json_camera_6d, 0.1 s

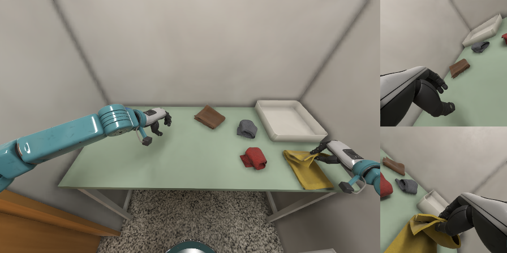R 500 108 545, 1 28 96, 0 -96 28, 0, tips 15 35 125, 21 50 125, 3 48 124. L -108 7 564, 13 51 85, -48 78 -40, 36, tips 15 -21 124, 21 -72 125, 4 -72 126. Base. Head -5 46. Camera 1365, 0 -69 -72
{"right": {"position": [0.500, 0.108, 0.545], "rotation": [-1.000, 0.003, 0.005, -0.002, -0.960, 0.280], "gripper": 0.000, "thumb": [0.015, 0.035, 0.125], "index": [0.021, 0.050, 0.125], "middle": [0.003, 0.048, 0.124]}, "left": {"position": [-0.108, 0.007, 0.564], "rotation": [0.868, 0.354, -0.348, -0.479, 0.784, -0.395], "gripper": 0.036, "thumb": [0.015, -0.021, 0.124], "index": [0.021, -0.072, 0.125], "middle": [0.004, -0.072, 0.126]}, "base": [0.000, 0.000, 0.000], "head": [-0.088, 0.803]}

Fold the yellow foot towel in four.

{"right": {"position": [0.500, 0.129, 0.541], "rotation": [-1.000, 0.003, 0.005, -0.002, -0.973, 0.230], "gripper": 0.000, "thumb": [0.019, 0.072, 0.108], "index": [0.018, 0.026, 0.113], "middle": [0.005, 0.038, 0.120]}, "left": {"position": [-0.108, 0.007, 0.563], "rotation": [0.868, 0.355, -0.348, -0.479, 0.784, -0.395], "gripper": 0.036, "thumb": [0.015, -0.021, 0.124], "index": [0.021, -0.073, 0.125], "middle": [0.004, -0.072, 0.125]}, "base": [0.000, 0.000, 0.000], "head": [-0.087, 0.803]}
